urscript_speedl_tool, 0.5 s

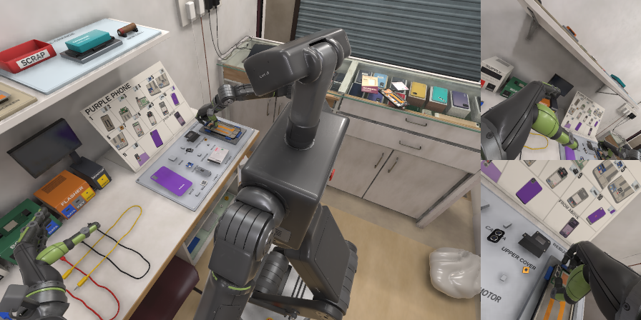R -162 747 878, 0 100 1, -89 -1 45, 17, tips 17 24 106, 17 69 107, 6 44 74, -10 40 66, -21 39 59. L -371 464 245, 19 18 97, 97 11 -21, 96, tips 15 12 123, 21 -106 124, 4 -106 125, -13 -107 122, -28 -104 102. Base. Camera 773, -1 75 66, 100 1 0

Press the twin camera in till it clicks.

speedl(in_tool([0.006, 0.001, 0.002, -0.01, -0.01, 0.02]), a=5) # right
rq_move(230) # right
set_thumb([0.000, 0.009, 0.000]) # right
set_index([0.001, -0.014, 0.001]) # right
set_middle([0.000, 0.000, 0.000]) # right
set_ring([0.000, 0.000, 0.000]) # right
set_little([0.000, 0.000, 0.000]) # right
speedl(in_tool([0.000, 0.000, 0.000, 0.00, 0.00, 0.00]), a=5) # left
rq_move(0) # left
set_thumb([0.000, 0.000, 0.000]) # left
set_index([0.000, 0.000, 0.000]) # left
set_middle([0.000, 0.000, 0.000]) # left
set_ring([0.000, 0.000, 0.000]) # left
set_little([0.000, 0.000, 0.000]) # left
set_base([0.000, 0.000, 0.000])
